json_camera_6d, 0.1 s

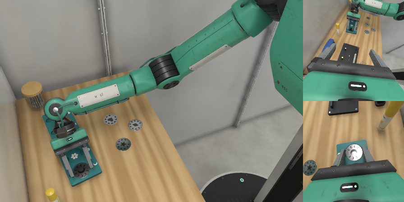R -228 218 932, 33 93 14, -86 36 -36, 54. L -52 288 602, -41 -19 89, 87 -38 31, 110. Camera 854, 2 -68 -73
{"right": {"position": [-0.228, 0.218, 0.932], "rotation": [0.381, 0.002, -0.925, -0.864, 0.357, -0.355], "gripper": 0.054}, "left": {"position": [-0.052, 0.288, 0.602], "rotation": [-0.284, -0.904, -0.321, 0.868, -0.384, 0.314], "gripper": 0.110}}

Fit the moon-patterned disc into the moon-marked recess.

{"right": {"position": [-0.229, 0.218, 0.933], "rotation": [0.381, 0.002, -0.925, -0.864, 0.357, -0.355], "gripper": 0.069}, "left": {"position": [-0.052, 0.288, 0.602], "rotation": [-0.283, -0.904, -0.321, 0.868, -0.384, 0.315], "gripper": 0.110}}
